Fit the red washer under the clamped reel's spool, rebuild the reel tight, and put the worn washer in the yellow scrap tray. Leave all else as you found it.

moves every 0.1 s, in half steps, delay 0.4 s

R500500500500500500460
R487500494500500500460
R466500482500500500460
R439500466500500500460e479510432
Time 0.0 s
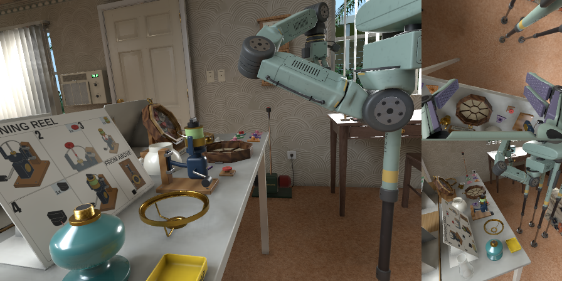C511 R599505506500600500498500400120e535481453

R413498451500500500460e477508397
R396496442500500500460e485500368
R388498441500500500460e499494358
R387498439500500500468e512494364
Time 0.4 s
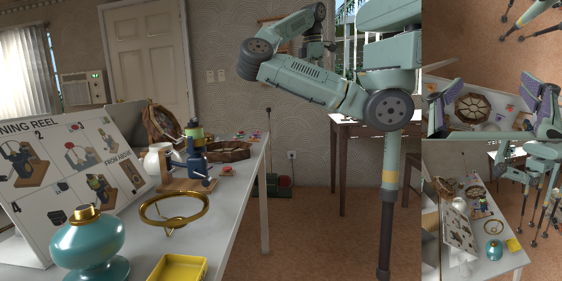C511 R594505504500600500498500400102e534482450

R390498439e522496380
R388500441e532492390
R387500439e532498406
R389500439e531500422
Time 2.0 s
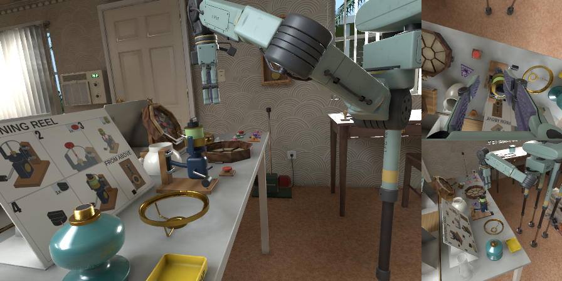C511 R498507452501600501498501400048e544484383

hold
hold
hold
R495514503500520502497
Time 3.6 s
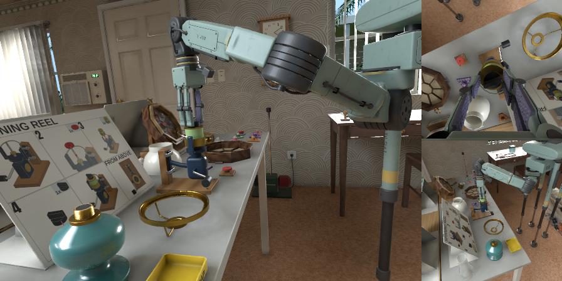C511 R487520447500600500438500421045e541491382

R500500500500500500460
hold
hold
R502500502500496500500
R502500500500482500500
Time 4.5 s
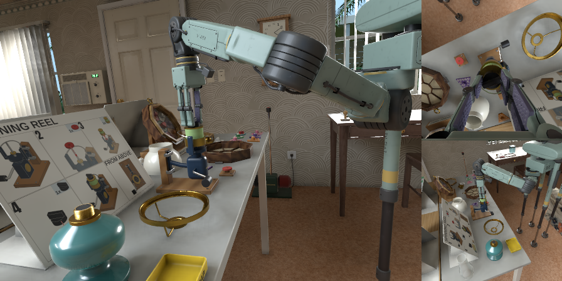C511 R486520447500600500439500421036e541491382

R500500498500386500500
R500500498500384500500
R500500498500382500500
R500500498500382500500e508486499
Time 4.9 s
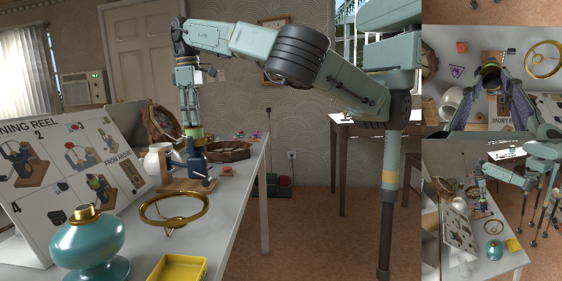C511 R487520447500600500485500401036e543487382

R501500496500384500500e502496498
R503500496500386500500e500502498
R503500496500384500500e502500498
R503500496500384500500e500502498
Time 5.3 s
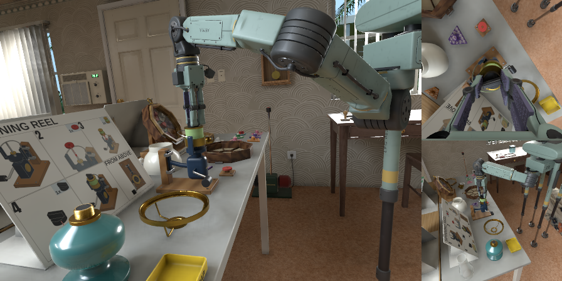C511 R486520447500600500566500425036e546481383

R505500497500386500500e500498498
R505500497500386498500e501502496
R505500497500382498500e502498498
R505500497498386498500e500502500
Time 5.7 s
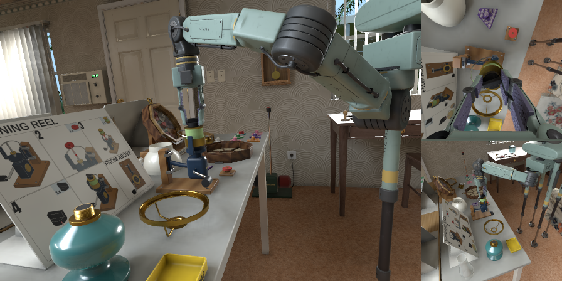C511 R486520447500600500600500502036e546481383

R506500499500382498500e500500500
R506500499500386498500e498504498
R506500499500384498500e500500500
R506500501500384498500e498502500
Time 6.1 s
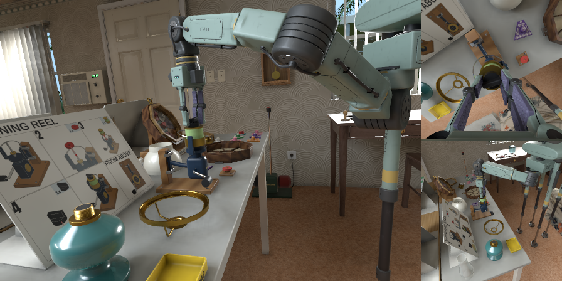C511 R486520447499600500564500577036e546480382

R506500501500384498500e500500500
R504500501500386498500e498504498
R504500501500386498500e500500500
R504500503500384500500e500502500
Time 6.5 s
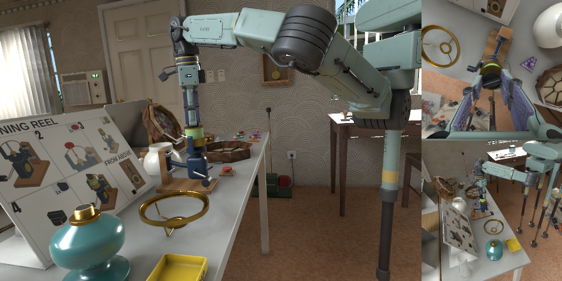C511 R486520446499600500482500598036e546480382

R504500503500384500500
R502500502500386500500
R502500502500394500500e515472507
R502500502500430500500
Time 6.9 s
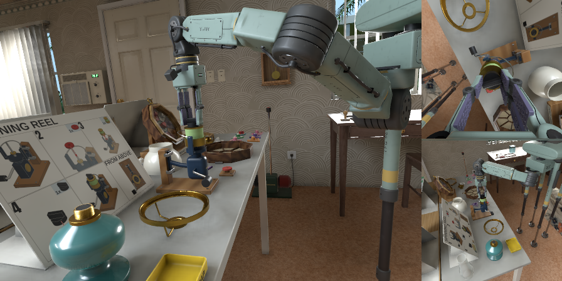C511 R486520446500600500413500550036e546480382

hold
hold
R500500500500500500500
R500500500500508500510
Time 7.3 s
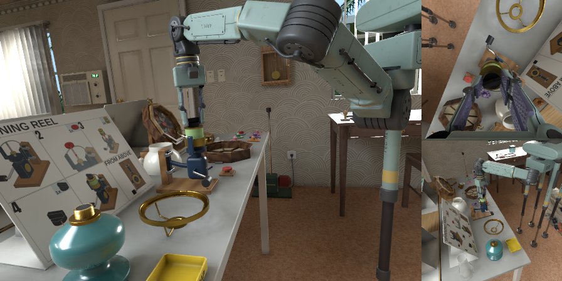C511 R487520446500600500405500468036e549476383

R500500502500550500509
R500500502500596500500
R500500500500618500500
R500500500500620500500
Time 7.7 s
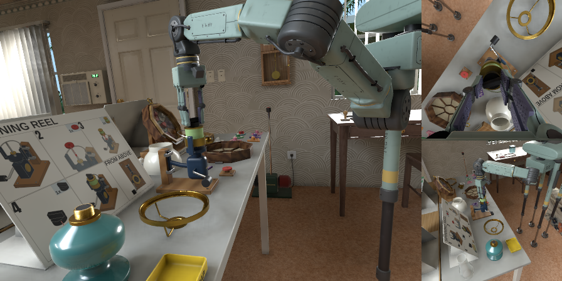C511 R487520446500600500409500458036e549475384

R500500500500620500500
R500500500500622500500
R500502500500618500500e480536499
R500502500500618500500
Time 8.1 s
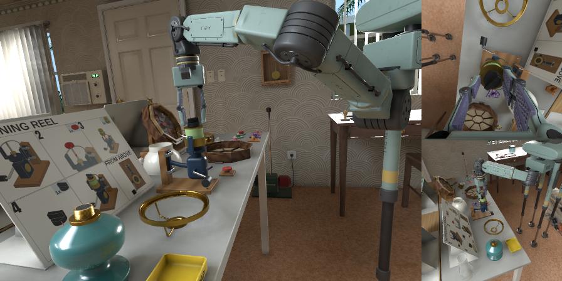C511 R487520447500600500401500515045e547480382

R500502500500618500500e494512501
R500500500500618500500e500500502
R500498500500620500500e500498502
R500500500500618500500e500498500
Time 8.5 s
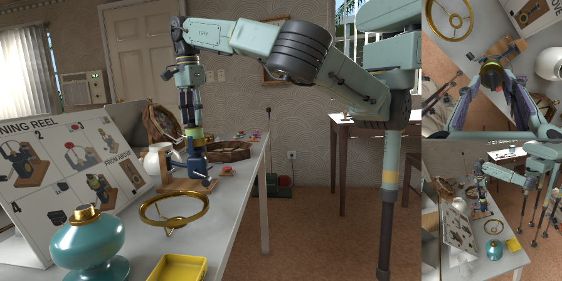C511 R487520447500600500451500587045e543488382

R500500500500618500500
R500500500500618500500e502496500
R500502500500618500500
R500500500500618500500e502498498
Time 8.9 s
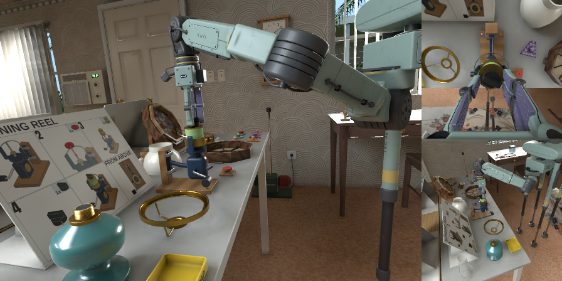C511 R487520447500600500537500593045e542489382

R500500500502618500500e502498498
R500500500500622500500e500500500
R500500500500622500500e502498500
R500500500500620500500
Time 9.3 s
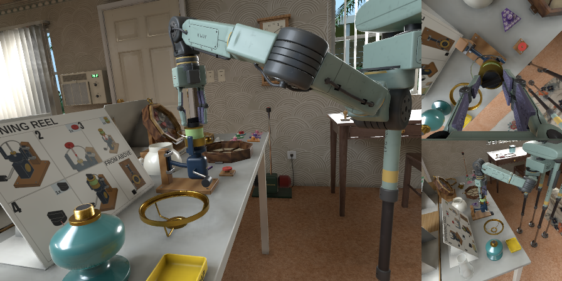C511 R487520446500600500596500529045e541490382

R500500500500618500500e502496498
R500500500500622500500
R500500500500618500500e500500500
R500502500500620500500e502498500
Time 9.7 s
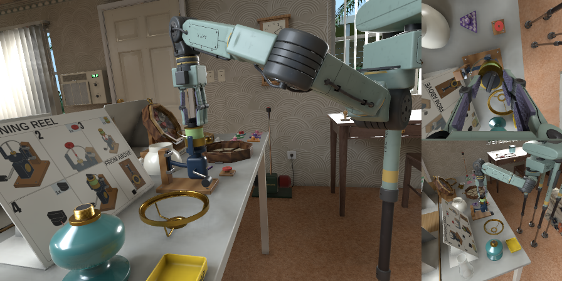C511 R487520447500600500582500443045e542489382

R500500500500620500500
R500500500500612500500
R498502500500570500500
R500500500
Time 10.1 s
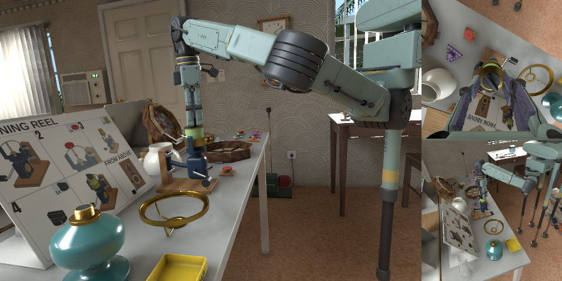C511 R487520447500600500507500400045e541490382

hold
hold
R500500500500450500484
R500500500500400500500
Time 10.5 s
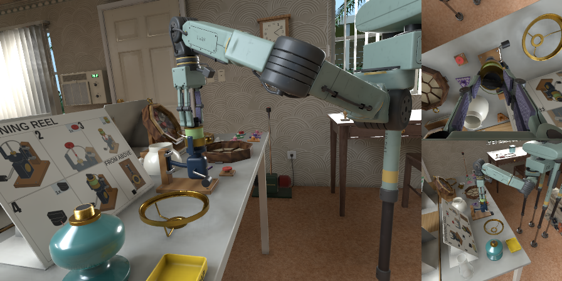C511 R486520446500600500437500422045e540493382

R500500500500384500500e516466499
R500500500500382500500
R500500500500382500500
R500500498500382500500
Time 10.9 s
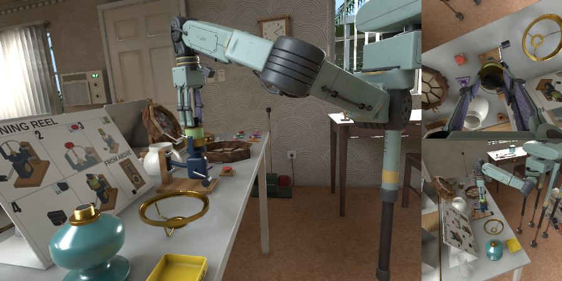C511 R487520447500600500448500414045e541492382

R500500498500382500494
R500500498500382500500e510480502
R500498498500378500500e506488501
R501498496500378500500e498502500
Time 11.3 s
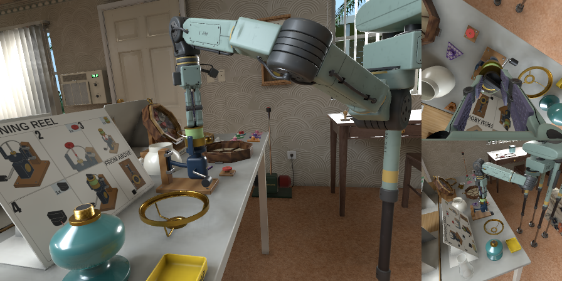C511 R487520447500600500534500406035e544485382

R503498496500380498500
R503498496500382498500e498502500
R503498496498380498500e500500502
R503498496498378498500e498504502
